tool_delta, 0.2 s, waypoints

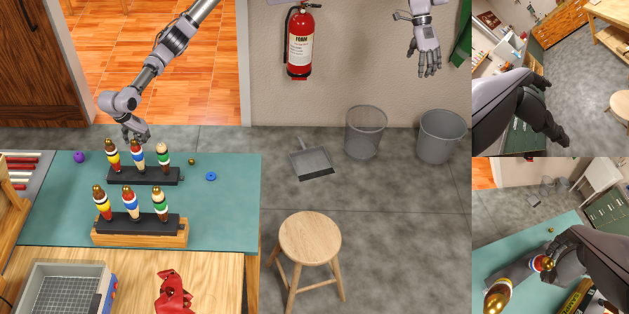R -444 1262 1269, -29 95 -12, 88 31 36, 32, tips 15 24 124, 23 71 125, 5 71 125, -11 40 66, -27 38 59. L 594 1048 1390, 0 100 0, -19 0 98, 96, tips 15 12 123, 26 -105 124, 5 -106 125, -16 -106 122, -40 -102 103. Base. Camera 1482, -3 73 68, 100 5 0

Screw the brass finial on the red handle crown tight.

R500500500500499498490t500506501i500498500m500495500r500500499l500500499 B500500500
